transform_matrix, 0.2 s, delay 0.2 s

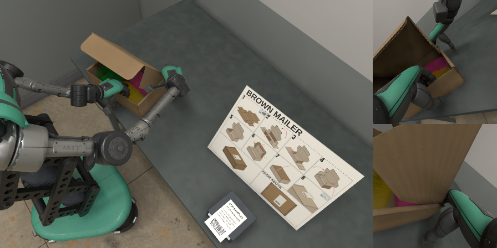R 578 -59 875, 8 20 -98, 39 89 21, 96, tips 15 -13 123, 21 106 124, 4 106 125, -13 107 121, -28 105 102. L 378 -28 894, 16 6 -98, -95 -25 -17, 35, tips 15 -22 124, 21 -71 125, 4 -73 125, -12 -73 121, -27 -75 109. Base. Camera 198 -655 1794, 31 38 -87, 79 -61 2
right matrix: -0.916 0.393 0.081 0.578 0.401 0.894 0.198 -0.059 0.006 0.214 -0.977 0.875; gripper: 0.096; thumb: 0.015 -0.013 0.123; index: 0.021 0.106 0.124; middle: 0.004 0.106 0.125; ring: -0.013 0.107 0.121; little: -0.028 0.105 0.102
left matrix: 0.261 -0.952 0.162 0.378 -0.965 -0.254 0.061 -0.028 -0.017 -0.172 -0.985 0.894; gripper: 0.035; thumb: 0.015 -0.022 0.124; index: 0.021 -0.071 0.125; middle: 0.004 -0.073 0.125; ring: -0.012 -0.073 0.121; little: -0.027 -0.075 0.109
base: 0.000 0.000 0.000

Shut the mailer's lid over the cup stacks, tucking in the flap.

right matrix: -0.916 0.392 0.081 0.578 0.401 0.894 0.198 -0.059 0.006 0.214 -0.977 0.875; ring: -0.013 0.106 0.121; little: -0.028 0.105 0.103
left matrix: 0.260 -0.957 0.126 0.379 -0.965 -0.256 0.049 -0.027 -0.015 -0.134 -0.991 0.879; gripper: 0.036; thumb: 0.015 -0.021 0.124; index: 0.021 -0.072 0.125; middle: 0.004 -0.072 0.125; little: -0.027 -0.074 0.109
